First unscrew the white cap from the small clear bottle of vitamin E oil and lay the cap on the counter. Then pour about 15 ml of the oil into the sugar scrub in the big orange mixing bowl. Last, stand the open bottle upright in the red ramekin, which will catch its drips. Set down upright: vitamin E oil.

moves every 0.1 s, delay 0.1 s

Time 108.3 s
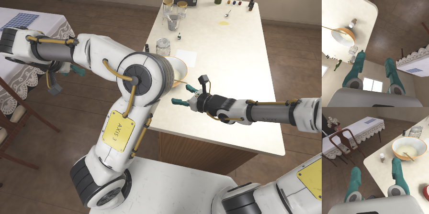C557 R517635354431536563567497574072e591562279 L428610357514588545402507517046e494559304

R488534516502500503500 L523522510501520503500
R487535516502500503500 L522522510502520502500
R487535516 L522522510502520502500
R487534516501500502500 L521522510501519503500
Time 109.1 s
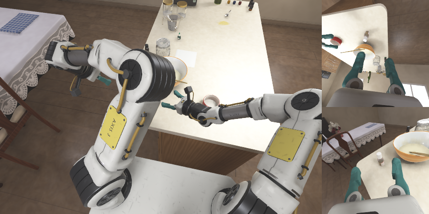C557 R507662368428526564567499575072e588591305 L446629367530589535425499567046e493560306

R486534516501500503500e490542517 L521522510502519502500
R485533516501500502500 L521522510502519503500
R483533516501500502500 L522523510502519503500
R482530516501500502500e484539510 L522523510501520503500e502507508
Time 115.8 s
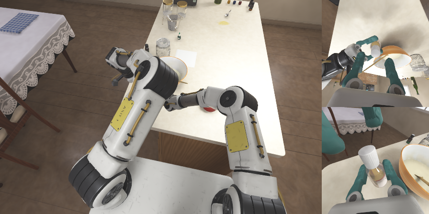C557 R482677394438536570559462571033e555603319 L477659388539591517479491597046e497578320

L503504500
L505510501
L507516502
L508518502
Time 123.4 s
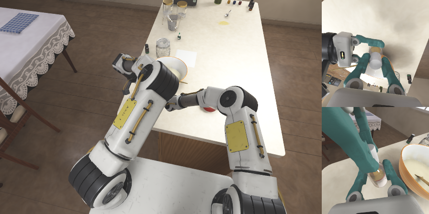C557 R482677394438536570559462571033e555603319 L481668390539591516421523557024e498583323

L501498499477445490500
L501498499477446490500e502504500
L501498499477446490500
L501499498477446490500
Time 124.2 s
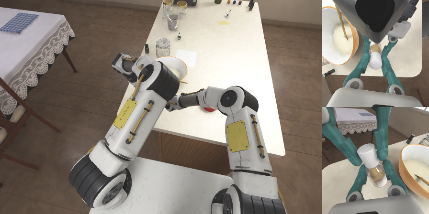C557 R482676394438536570559462571033e556603319 L481668390539591516457533416024e498584323

L501498499478446490500
L501498499477445490500
L501498499477445490500
L501498499479450490500e502504501
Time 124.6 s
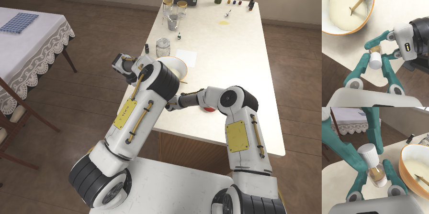C557 R482676394438536570559462571033e556603319 L481668390538591516531504405024e498583322

L500496499486467494500
L500495499494486497500
L500496499
hold
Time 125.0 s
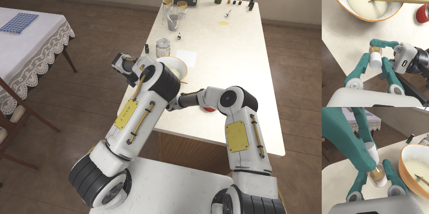C557 R482677394438536570559462571033e556603319 L480667390539591516564486425024e499584322

hold
L501499499
L502501499500500500511
hold
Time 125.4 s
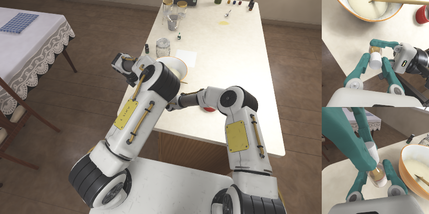C557 R482677394438536570559462571033e556603319 L480667390539591516564486425024e499584322

hold
L501500499
L500500499502504501500
L500499499509521504500
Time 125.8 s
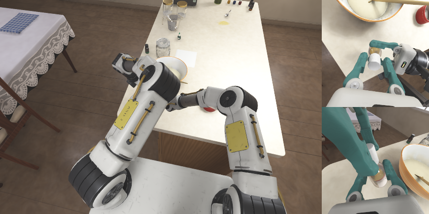C557 R482677394438536570559462571033e555603319 L481668390539591516564486425035e499584323

L500499499517540507500
L500499499522551509500
L500499498524554510500
L500499498524554510500
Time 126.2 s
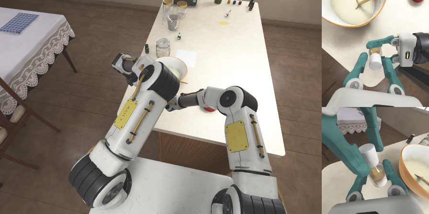C557 R482677394438536570559462571033e555603319 L481668390539591516516510402035e498584323

L501499498523553510500
L501499499523553510500
L501498499523554510500e501502500
L500498499524555510500
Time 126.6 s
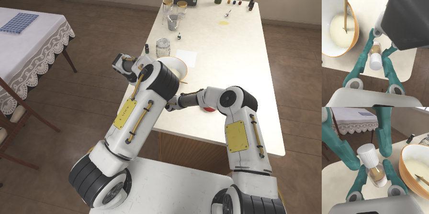C557 R482677394438536570559462571033e555603319 L481668390539591516445537425035e498583323

L500499499523554510500
L500499499523553510500
L500499498523554510500
L500499498523554510500e501503501
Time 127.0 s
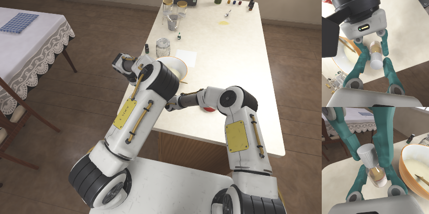C557 R482677394438536570559462571033e555603319 L481668390539591516408540495035e498583323

L501499499523554510500
L501499499523554510500
L500499499524554510500
L500499498523554510500
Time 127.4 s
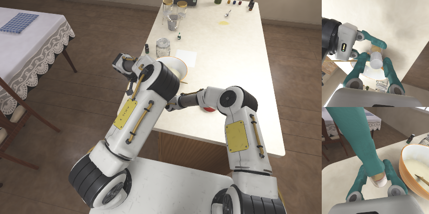C557 R482677394438536570559462571033e555603319 L481668390538591516430517569035e498583322

L500499498522551509500
L501499499514533506500
L500499499506514502500
hold
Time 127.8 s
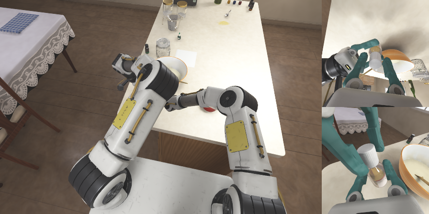C557 R482677394438536570559462571033e555603319 L481668390539591517478491597035e498583323

L500499498500500500465
hold
hold
L501499499
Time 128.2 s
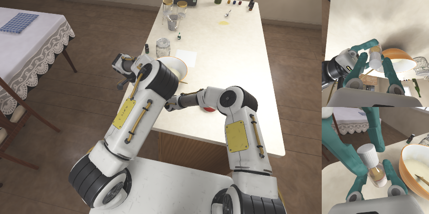C557 R482677394438536570559462571033e555603319 L481668390539591517479491597035e498583323

hold
hold
L500499499499497500500
L500499499491480496500
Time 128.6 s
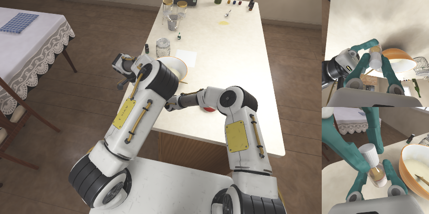C557 R482677394438536570559462571033e555603319 L481668390539591516479491597024e498583323

L500498499483460493500
L501498498478449491500
L501498498478447490500e503504500
L501499498478446490500
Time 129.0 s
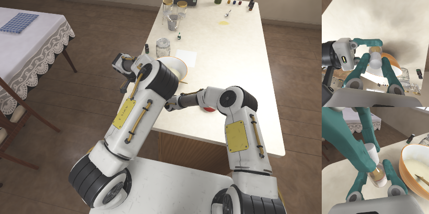C557 R482677394438536570559462571033e555603319 L481668390538591516433516572024e498583322

L501499499477445490500
L500499499477446490500
L500499499477446490500
L500499499477447490500
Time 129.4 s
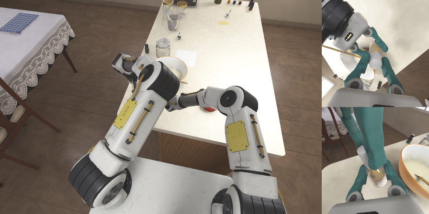C557 R482677394438536570559462571033e555603319 L481668390539591516408539500024e498583323

L501498498477446490500
L501498498477446490500
L501498499477446490500
L501498499477446490500
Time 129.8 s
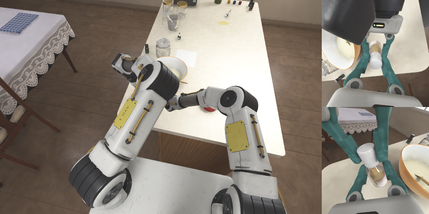C557 R482677394438536570559462571033e556603319 L480668390538591516441538428024e498583323

L501498499477446490500e502503500
L501498499477446490500
L502498499477446490500
L501498499477445490500
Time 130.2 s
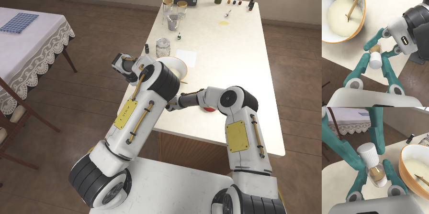C557 R482677394438536570559462571033e556603319 L480668390538591516512512401024e499584322

L501498499479449490500
L500497499486466493500
L500495499
L500495499
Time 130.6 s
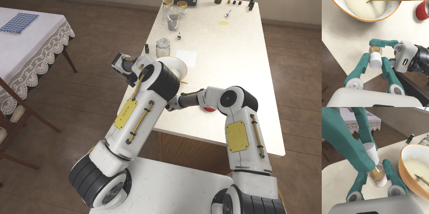C557 R482677394438536570559462571033e556603319 L480667390539591516564486424024e498583322

hold
hold
hold
L498492498
